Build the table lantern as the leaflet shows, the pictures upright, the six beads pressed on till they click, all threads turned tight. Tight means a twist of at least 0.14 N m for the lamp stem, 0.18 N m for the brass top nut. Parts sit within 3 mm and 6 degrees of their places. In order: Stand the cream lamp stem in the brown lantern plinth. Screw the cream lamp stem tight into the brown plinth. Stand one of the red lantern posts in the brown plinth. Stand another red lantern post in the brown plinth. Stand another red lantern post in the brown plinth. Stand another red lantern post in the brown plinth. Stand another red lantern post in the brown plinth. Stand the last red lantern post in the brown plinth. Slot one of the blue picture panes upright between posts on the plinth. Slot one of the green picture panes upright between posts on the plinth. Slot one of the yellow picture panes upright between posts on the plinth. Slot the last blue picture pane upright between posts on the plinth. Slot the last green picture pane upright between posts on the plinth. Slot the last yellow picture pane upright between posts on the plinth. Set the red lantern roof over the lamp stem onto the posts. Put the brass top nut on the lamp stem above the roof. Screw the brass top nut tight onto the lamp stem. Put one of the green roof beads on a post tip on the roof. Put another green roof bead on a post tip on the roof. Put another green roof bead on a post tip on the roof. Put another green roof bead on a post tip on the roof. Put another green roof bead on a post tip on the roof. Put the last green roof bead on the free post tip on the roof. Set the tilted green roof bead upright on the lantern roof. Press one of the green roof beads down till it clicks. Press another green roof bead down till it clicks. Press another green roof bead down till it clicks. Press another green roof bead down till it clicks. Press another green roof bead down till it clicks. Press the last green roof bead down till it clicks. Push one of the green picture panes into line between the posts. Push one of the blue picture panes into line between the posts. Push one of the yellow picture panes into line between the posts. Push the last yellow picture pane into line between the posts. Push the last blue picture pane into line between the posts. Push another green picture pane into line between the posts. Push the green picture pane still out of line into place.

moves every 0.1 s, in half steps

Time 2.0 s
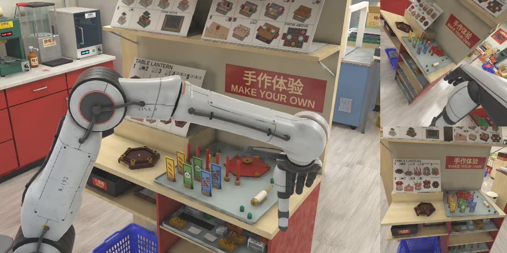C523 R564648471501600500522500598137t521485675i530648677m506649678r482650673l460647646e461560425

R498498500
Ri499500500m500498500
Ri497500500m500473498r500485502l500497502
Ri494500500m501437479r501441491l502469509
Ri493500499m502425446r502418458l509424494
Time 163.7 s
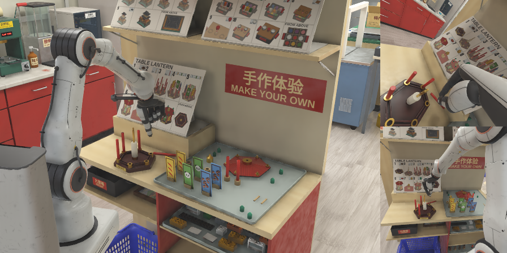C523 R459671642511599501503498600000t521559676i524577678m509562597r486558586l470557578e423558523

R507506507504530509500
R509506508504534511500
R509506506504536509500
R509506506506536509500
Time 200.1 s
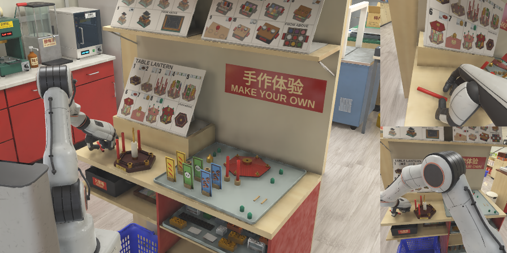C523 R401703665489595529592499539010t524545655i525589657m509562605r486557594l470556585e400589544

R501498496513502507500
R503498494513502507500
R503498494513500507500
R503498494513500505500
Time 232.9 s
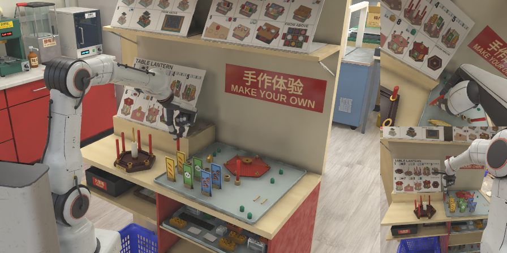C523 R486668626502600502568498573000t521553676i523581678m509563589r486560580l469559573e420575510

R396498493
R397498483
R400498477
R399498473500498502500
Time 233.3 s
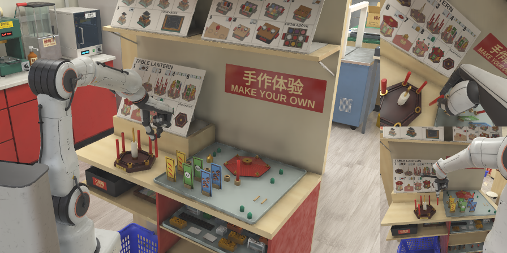C523 R464667623503600503568496573000t521553676i523581678m509563589r486560580l469559573e414573500

R402500471
R407500472500500502500
R423500477
R440502483498500502500
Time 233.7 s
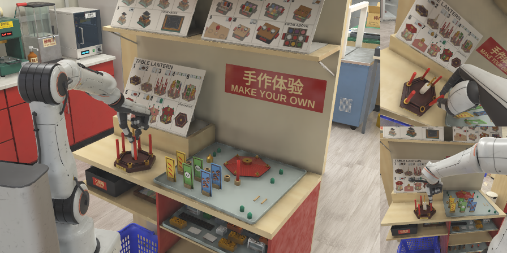C523 R444667618503600504568495573000t521553676i523581678m509563589r486560580l469559573e412573490

R467510490
R489516496
R498516498
hold
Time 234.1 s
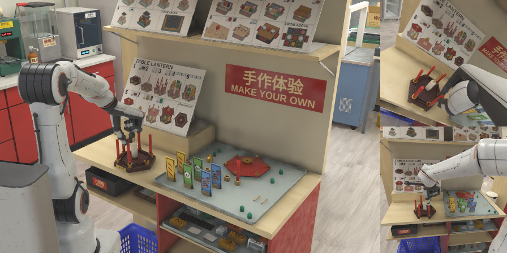C523 R439670616503600503568496573000t521553676i523581678m509563589r486560580l469559573e412573490

hold
hold
hold
R502500500
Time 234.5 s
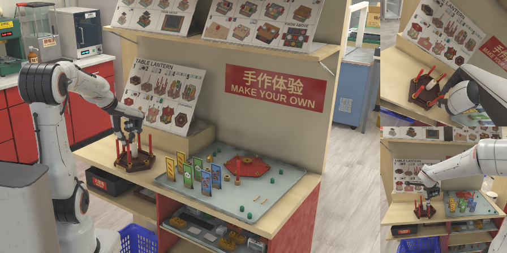C523 R439670616502600503568496573000t521553676i523581678m509563589r486560580l469559573e412573490

hold
R502500498
R502500498
hold
hold
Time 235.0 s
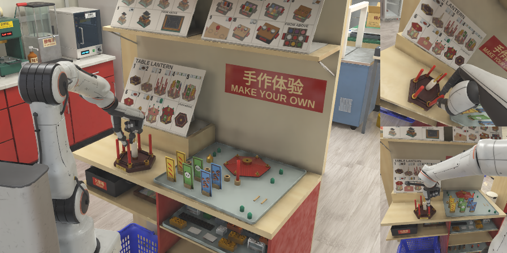C523 R439671617502600503568496573000t521553676i523581678m509563589r486560580l469559573e412573490

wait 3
R500500500
R499500504t503510497m500501500r500501499
R499504506
R499508504
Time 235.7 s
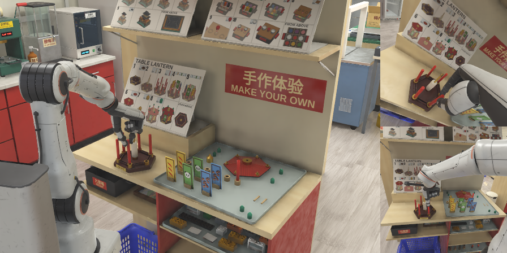C523 R439671618502600503568496574000t522553676i523581678m510564589r486561579l469559572e412573491

R500510500
R500510498
R500510498
R500510498
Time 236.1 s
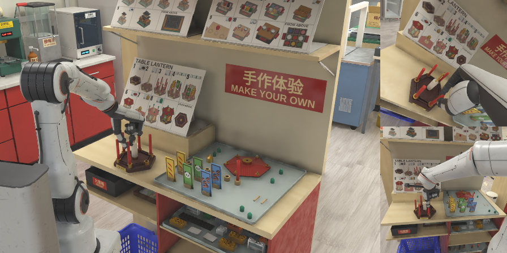C523 R439674618502600503568496574000t522553676i523581678m510564589r486561579l469559572e412573492

R500508498
R500508498
R500506498
hold
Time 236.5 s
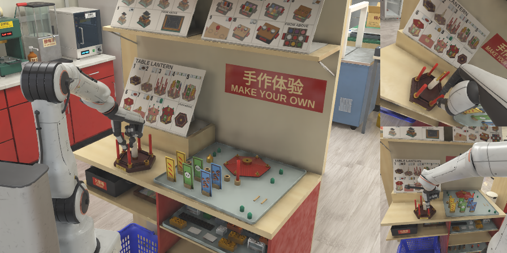C523 R439676618502600503568496574000t522553676i523581678m510564589r486561579l469559572e412573493

R500500500
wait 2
Rt501505499i501495499
R502500498t500499500i500499500
Ri500501500
Rt500499500i500502500
Rt500498500
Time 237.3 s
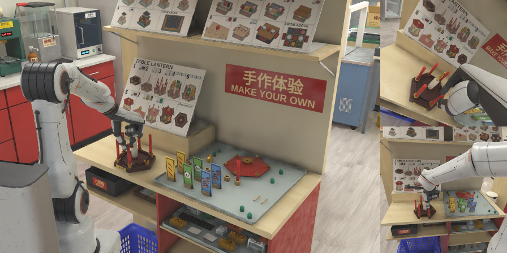C523 R439676618502600503568496574002t522551677i523582678m510564589r486561579l469559572e412573493

Rt500497500i499503500
hold
Rt500497500m500497505r500500504l501497504
Ri500502500m500499505r500498505l500498504
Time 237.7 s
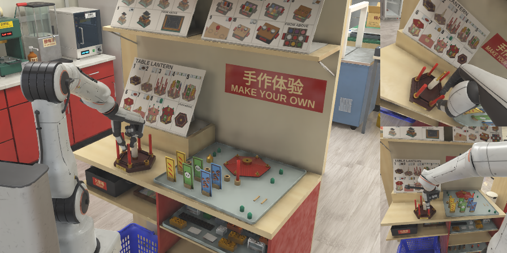C523 R439676618502600503568496574006t521548677i522585678m510563591r486561581l469558574e412573493

Rm499499510r500497510l501498508
Rm499500506r500499506l501499506
Rr500500505l500500504
Rm500500503r500500503l500500502
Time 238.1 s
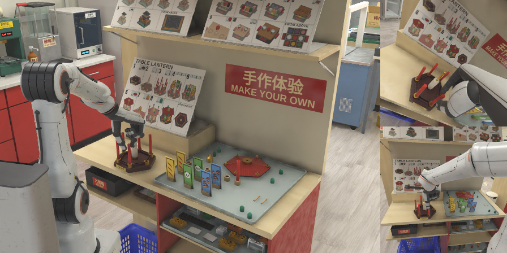C523 R439676618502600503568496574007t521547677i522587678m509562599r486558590l469556581e412573493

Rr500499504l500500502
Rm500500503r500499502
Rm500500503r500499502l501499502
Rm500500503
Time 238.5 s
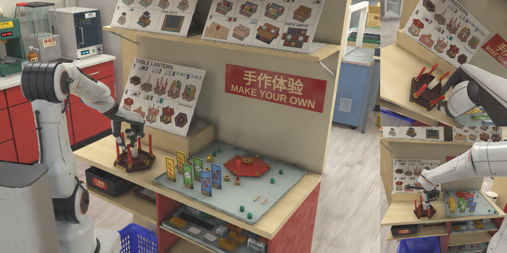C523 R439676618502600503568496574007t521546677i522587678m509562603r486557593l469556584e412573493

hold
hold
R500478498m500500501
R505460497i500499500
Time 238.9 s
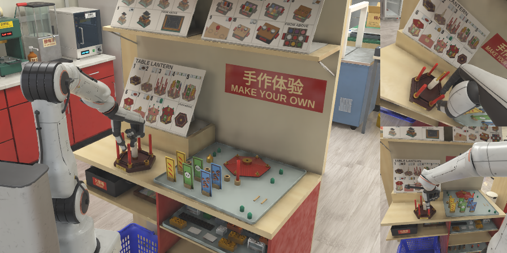C523 R439674618502600503568496573007t521546677i522587678m509562605r486557594l470555585e412573492

R526460493
R549476487
R575488481
R594496475
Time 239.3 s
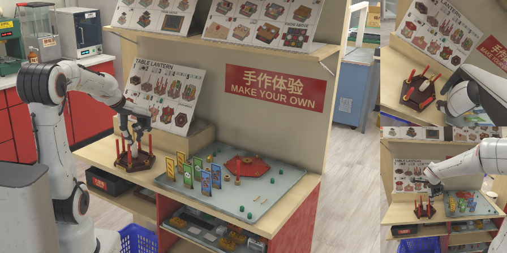C523 R449668615502600503568497574006t521546677i522586678m509562605r486557594l470555585e411574489

R605498471500500500500
R605498471500500500500
R607498471
R607498471
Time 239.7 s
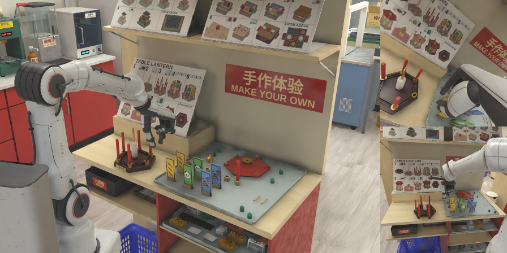C523 R472668609501600502567497574006t521546677i522586678m509562605r486557594l470555585e411573491

R605498473498502500500
R605500473
R605500473
R605498471500500498500
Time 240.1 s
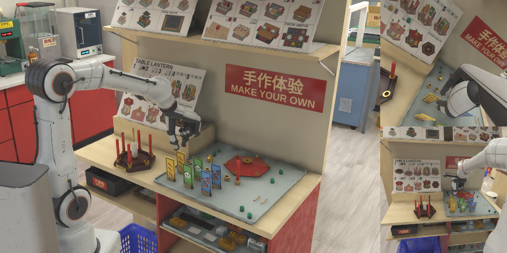C523 R495668603500600501568499573006t521546677i522586678m509562605r486557594l470555585e415573498

R605498471
R605500471
R605500471
R603500472
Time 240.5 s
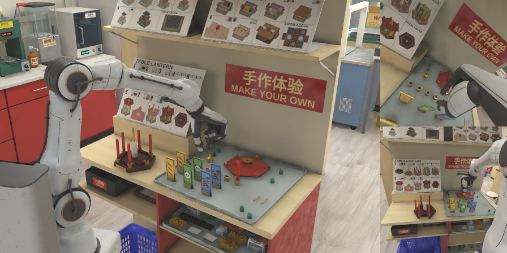C523 R519668597500600501568499574006t521546677i522586678m509562605r486557594l470555585e425575505

R603498472500500500500
R601498472
R592498477
R575500479498502498500
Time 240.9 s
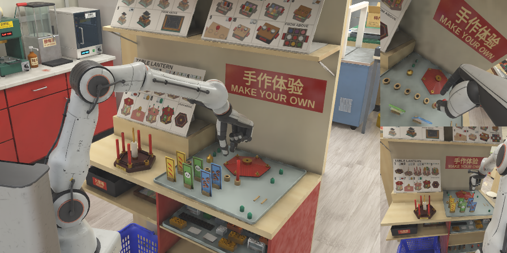C523 R541668591499600501567500574006t521546677i522586678m509562605r486557594l470555585e438579511

R543506488
R520510493
R504506499
R500502500
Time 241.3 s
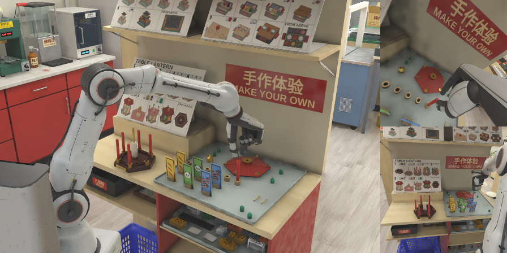C523 R548669590500600500568500573006t521546677i522586678m509562605r486557594l470555585e443580512

R498500500
hold
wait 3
R496498499
hold
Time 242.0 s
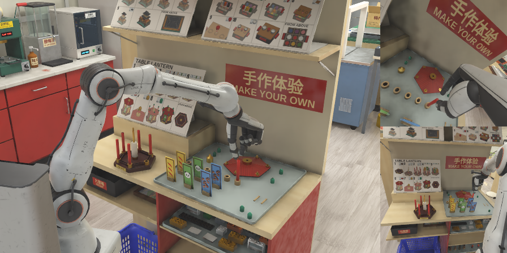C523 R548670590500600500568500573006t521546677i522586678m509562605r486557594l470555585e443580512

hold
hold
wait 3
R496516497
R496534497
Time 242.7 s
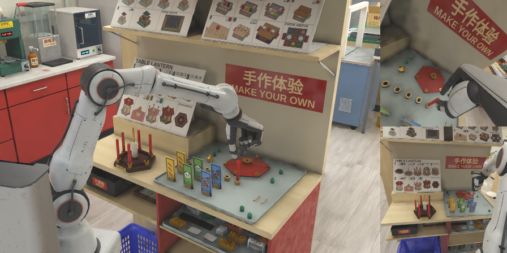C523 R548672590500600500568500573006t521546677i522586678m509562605r486557594l470555585e443580512

R498542498
R500534500
R498518498
R496504497
